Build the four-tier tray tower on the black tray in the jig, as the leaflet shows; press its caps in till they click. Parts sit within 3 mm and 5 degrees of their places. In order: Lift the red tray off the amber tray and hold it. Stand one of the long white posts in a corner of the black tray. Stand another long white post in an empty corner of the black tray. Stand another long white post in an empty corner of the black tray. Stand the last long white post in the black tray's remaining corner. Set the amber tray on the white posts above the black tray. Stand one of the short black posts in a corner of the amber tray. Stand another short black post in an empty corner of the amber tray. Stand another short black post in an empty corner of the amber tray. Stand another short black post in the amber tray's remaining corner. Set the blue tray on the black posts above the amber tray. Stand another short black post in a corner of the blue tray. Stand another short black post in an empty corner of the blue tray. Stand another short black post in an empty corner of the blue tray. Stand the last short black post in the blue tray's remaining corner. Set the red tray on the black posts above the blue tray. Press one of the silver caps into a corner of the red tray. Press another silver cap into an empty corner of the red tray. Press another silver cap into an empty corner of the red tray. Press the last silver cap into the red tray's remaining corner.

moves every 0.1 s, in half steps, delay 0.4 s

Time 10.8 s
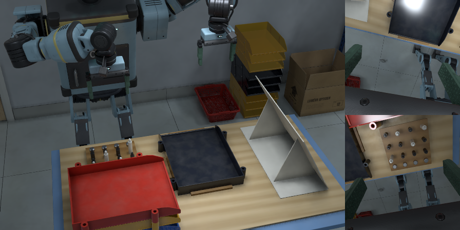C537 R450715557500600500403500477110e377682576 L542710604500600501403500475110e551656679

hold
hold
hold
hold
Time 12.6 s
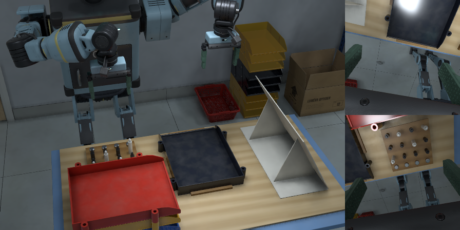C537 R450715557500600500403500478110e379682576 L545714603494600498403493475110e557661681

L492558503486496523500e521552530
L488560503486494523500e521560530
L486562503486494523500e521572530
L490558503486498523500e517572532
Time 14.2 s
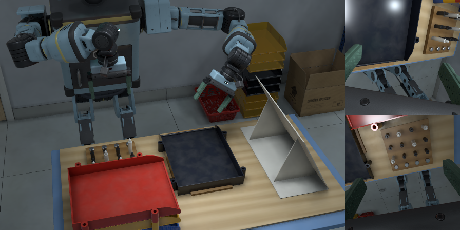C537 R450714557500600500403500478110e379682576 L533757599444577470420440494110e567713693

L403514457484534498500e480532420
L401506460483536494500e478520418
L402500464483538492500e475508414
L402500468483538490500e473500412
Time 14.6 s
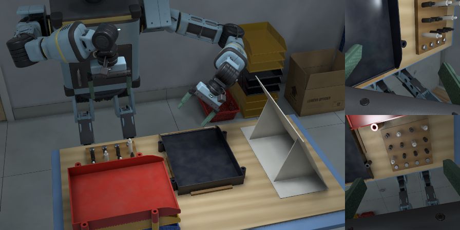C537 R450715557500600500403500478110e379682576 L516764590436573476424438516110e565726680

L407496473483536488500e471490414
L413494479484536483500e470482419
L422494482484536481500e466476421
L428496485484536481500e467470427
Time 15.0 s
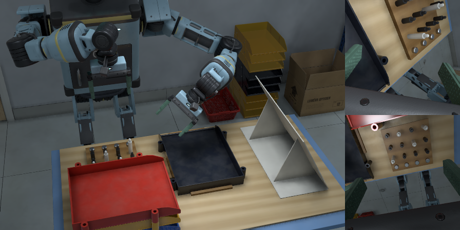C537 R450715557500600500403500478110e379682576 L492766581433574487431446548110e559731656

L437496488484534481500e467464433
L447498489484530480500e466462441
L453496491484528480500e467458447
L461498492486528479500e467458451
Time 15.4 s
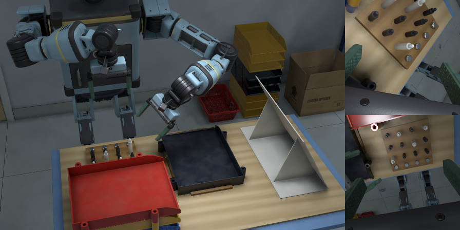C537 R450715557500600500403500478110e379682576 L474765576441581496442461571110e551726639

L469500493488526479500e468460457
L475498492488522481500e470462465
L481498494488518483500e473464471
L485502495490516483500e478468476
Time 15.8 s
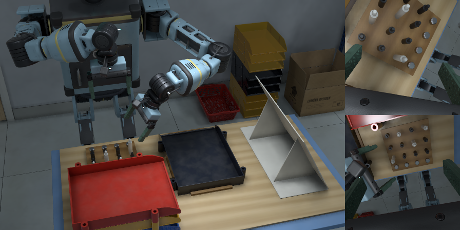C537 R450715557500600500403500478110e379682576 L463764574452588498454477586110e545719629

L489500495492514485500e480470480
L493498495493512489500e482476486
L496500496495508490500
L498500498497506494500
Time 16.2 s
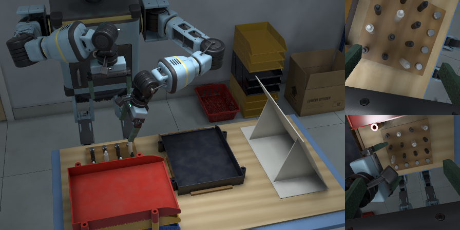C537 R450715557500600500403500478110e379682576 L458765573466594496468492595110e538709620

L498500500498504496500e495490494
hold
hold
hold
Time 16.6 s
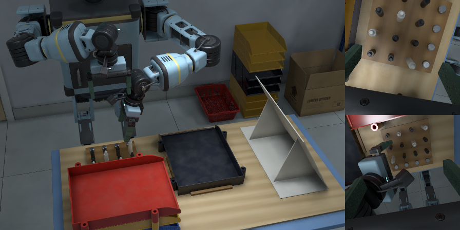C537 R450715557500600500403500478110e379682576 L456764572474596494476499597110e534706617

hold
R484496500e482488500 L504496483500500500460
R470490499e466476501 L510492463500500500460
R464494500e460474502 L515490434502500500460
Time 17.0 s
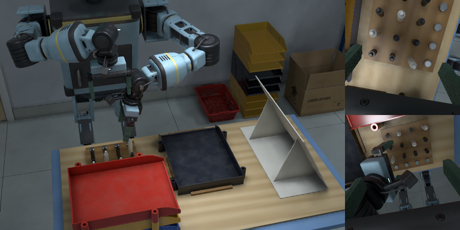C537 R450715557500600500403500478110e379682576 L456764572475597494477500597110e534705617

R468502501502500500500e464480502 L521492411502500498460
R480504500e478490500 L524498401502500498460
L525502405500500498472
R500500500 L519512432
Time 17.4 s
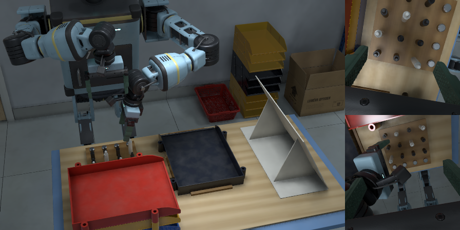C537 R447714557500600500403500478110e375680576 L458763568475597494477500597087e533704616

L510518461500498500500
L504514483
hold
hold
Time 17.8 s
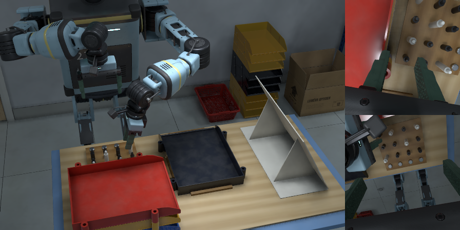C537 R443714557500600501403500478110e370677577 L463762546476597495477499597030e521706609

hold
L488508497
L471516493
L451526489498502500500
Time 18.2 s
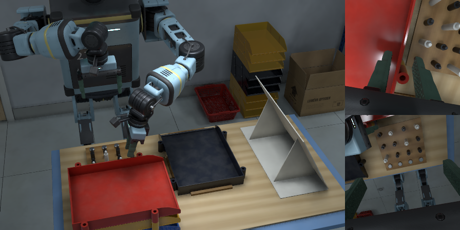C537 R443714557500600501403500478110e370677577 L463764542476597495476499597030e520707609

L440536486
L446546487
L463552492
L481546496e477518494
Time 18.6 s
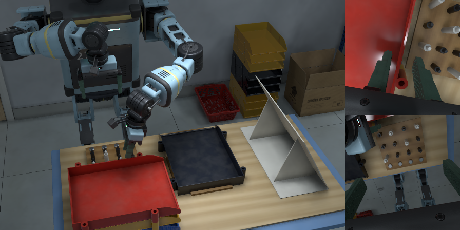C537 R443714557500600501403500478110e370677577 L461766542476597495477499597030e517708608

L494536499
L498518498
L500506500
L500500500500500498500
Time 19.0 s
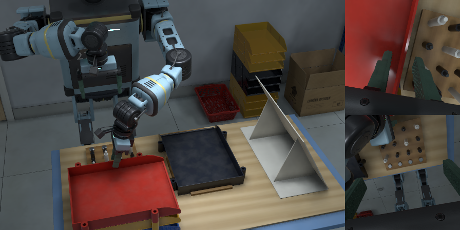C537 R442714557500600501403500478110e370677577 L450776539476597495477500597030e507714605

L500500500500500498470
hold
hold
hold
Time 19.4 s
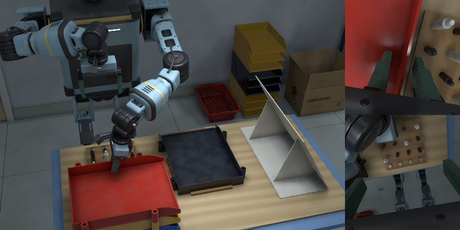C537 R443714557500600501403500478110e370677577 L449780539476597494477500597030e505716604

hold
hold
L500496500
L502482502
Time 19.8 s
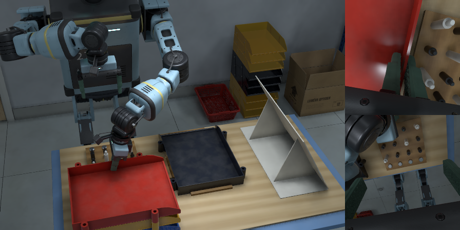C537 R443714557500600501403500478110e370677577 L449780539476597494477500597003e505716604

L504464504500498500500
L515450507498490500500
L523446512496482500500
L528452515496474500500
L528460515498468500500e546468514
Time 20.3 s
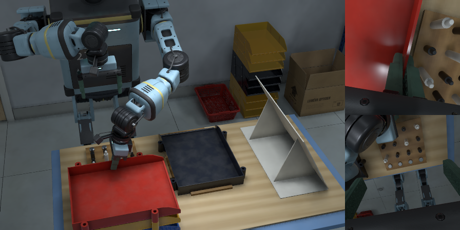C537 R443714557500600501403500478110e370677577 L449779539476597495477499597003e505715604

L530464515498466500500e544468516
L530462517498466500500e542470518
L532460521498468500500e542470520
L534462523500468498500
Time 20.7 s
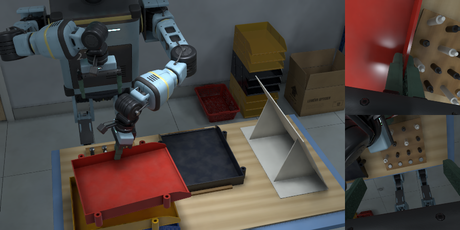C537 R443714557500600501403500478110e370677577 L454768542477597491461500592003e516708607

L536462520500468498500
L536460518498468498500
L536460520498466498500
L534462523498466498500
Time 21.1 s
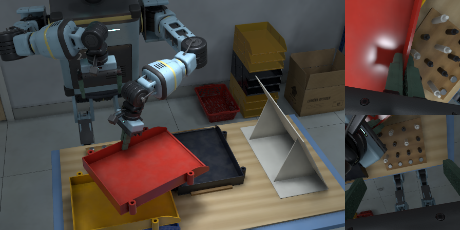C537 R443714557500600501403500478110e370677577 L460761546479597485440499580003e523703610

L534462523498468498500e528468523
L536462520500468498500e527466525
L536460520500468498500
L534460521500468498500
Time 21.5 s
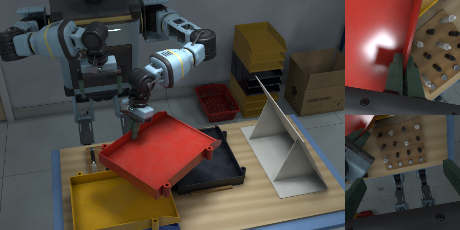C537 R443714557500600501403500478110e370677577 L468753550484597481421499561003e531697615

L536462522500466498500
L536460522500466498500
L536462522500468496500
L536462522500468496500
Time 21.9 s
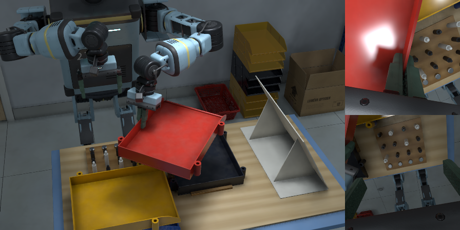C537 R443714557500600501403500478110e370677577 L476744556490597477407499536003e539690622

L534462523500466496500
L532464523500466496500e510472521
L530470519500468498500e508472519
L526474516502470498500
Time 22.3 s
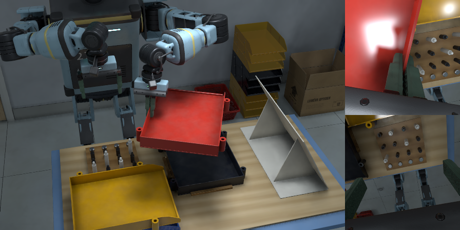C537 R443714557500600501403500478110e370677577 L483737560496597475401499513003e542686626

L521482514502480496500
L517482510
L511492507
L504496504
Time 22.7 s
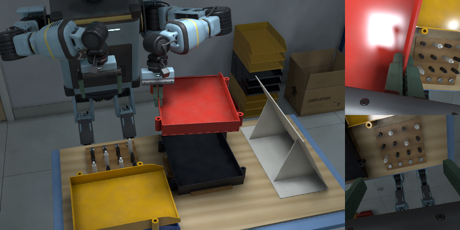C537 R443714557500600501403500478110e370677577 L491729565503597474401500486003e545681631

L500498502502498496500
hold
hold
hold
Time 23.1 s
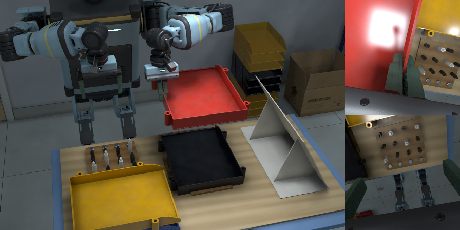C537 R443714557500600501403500478110e370677576 L494727567506597475403500477003e547680633

B500502500
B500504500
B500507500
B500511500
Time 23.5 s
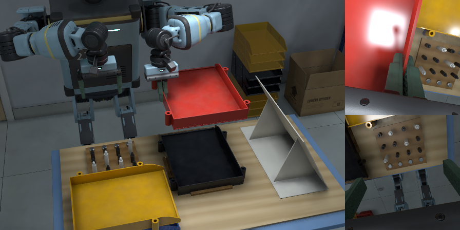C537 R443714557500600501403500478110e370677576 L494727567507597476403501476003e547680633

B500514500
B500517500
B500520500
B500522500
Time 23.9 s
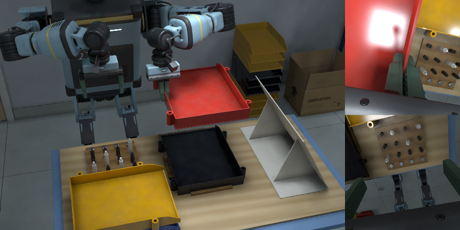C537 R445714557500600501403500478110e371677577 L496727568507597476403501476003e548680633

B500525500
B500527500
B500529500
B500531500
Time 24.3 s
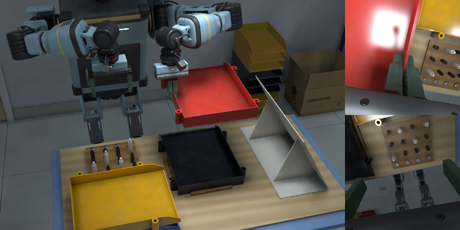C537 R452714559500600501403500478110e378677579 L504727570507597476403501476003e555680635

B500533500
B500534500
B500536500
B500537500
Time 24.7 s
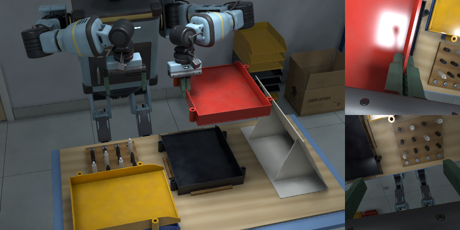C537 R464714562500600501403500478110e390677581 L516727573507597476403501476003e567680638

B500538500
B500539500
B500539500
B500539500
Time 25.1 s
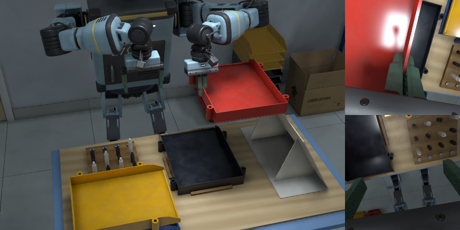C537 R481714566500600501403500478110e408677586 L533727577507597476403501476003e585680642

B500539500
B500538499
B500538499
B499537500
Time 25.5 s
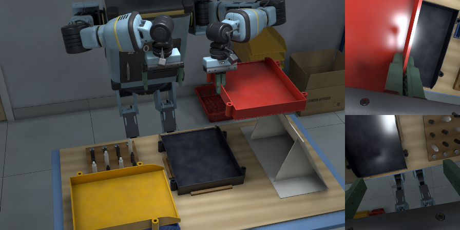C537 R496714569500600501403500478110e421677589 L548727580507597476403501476003e598680645

B499536500
B500534500
B500532500
B500531500
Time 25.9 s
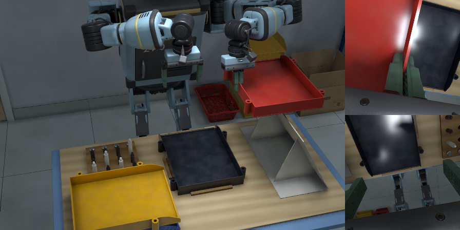C537 R514714574500600501402500478110e441677594 L566727584507597476403501476003e618680650

B500529500
B500526500
B500524500
B500522500
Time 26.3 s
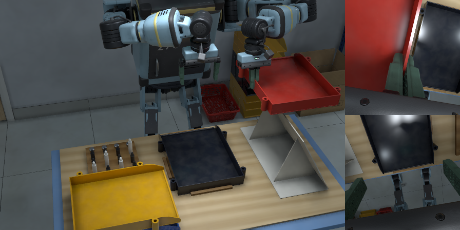C537 R528714577500600501402500478110e455677597 L580727588507597476403501476003e632680653

B500519500
B500516500
B500513500
B500510500
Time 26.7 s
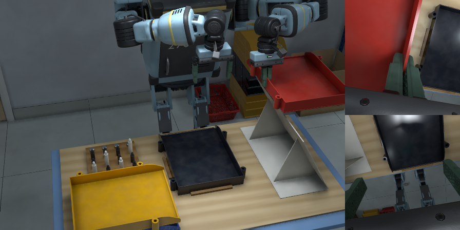C537 R539714580500600501402500478110e466677599 L590727590507597476403501476003e643680656

B500507500
hold
hold
hold
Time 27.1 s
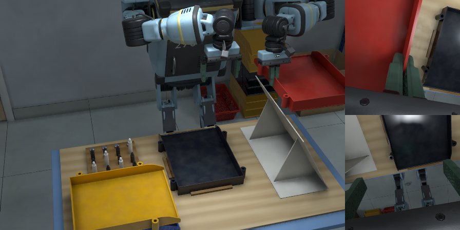C537 R544714581500600501402500478110e471677601 L596727591507597476403501477003e648680657

hold
hold
hold
R482510502500500500460
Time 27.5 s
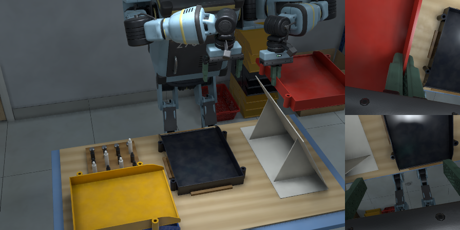C537 R545714581500600501402500478110e473677601 L597727592507597476403501477003e649680657

R460524500500500500460
R436542498496502498460
R419556498492504499460 L498498500
R409566499492502499460
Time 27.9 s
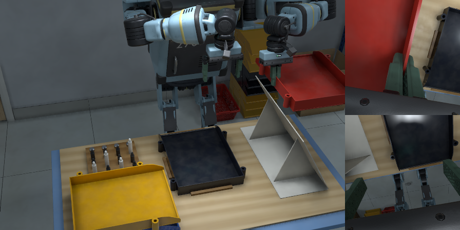C537 R544715581500600501403500478106e471678601 L597727592507597476403501476003e649680657

R410566501492502499469
R412566501492504499500
R411566499492504499500e406534522
R409568499492502499500e406532529
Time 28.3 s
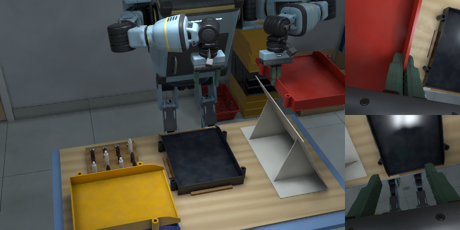C537 R530724581501600497402500479056e458682599 L597727592507597476403501477003e649680657

R410568501492502499500e411534535
R412566501492502499500e414534541
R411568499494502499500e418536546
R411566499494504499500e423534552
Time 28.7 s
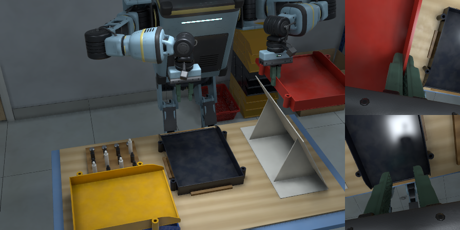C537 R508741581502599489402500482032e431692604 L597727592507597476403501477003e649680657

R411566499492504499500e425530558
R411570499490502499500
R413568499490502497500
R415568498492504497500
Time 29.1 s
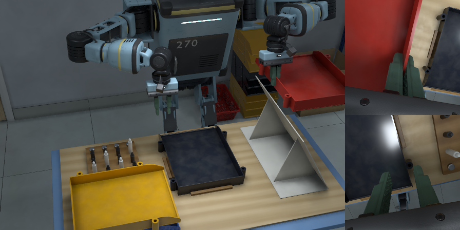C537 R489756580503599483401500484032e413700615 L597727592507597476403501477003e649680657

R422570500494504499500
R442558500496502500500
R466542501
R486522501
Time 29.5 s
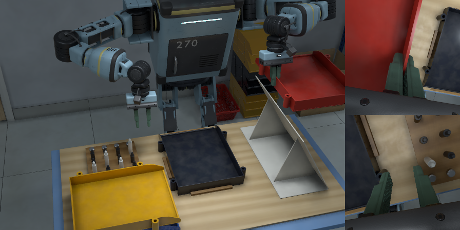C537 R472769580504597477401501485032e402705625 L597727592507597476403501477003e649680657

hold
hold
R498526498
R496552496
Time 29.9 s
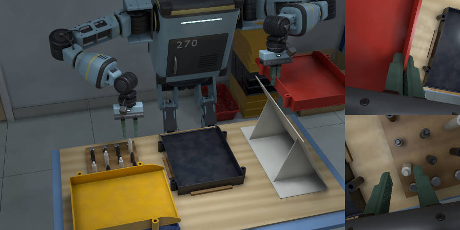C537 R460781580504597475401500486032e395708635 L597727592507597476403501476003e649680657

R496558498
R498550500
R500542500
R502534500e509504489
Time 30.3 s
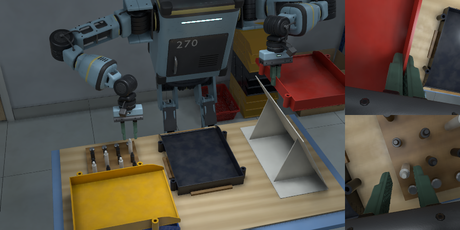C537 R460787580504597475401500487032e396710634 L597727592507597476403501476003e649680657

R500520500
hold
hold
R500500500498500500468
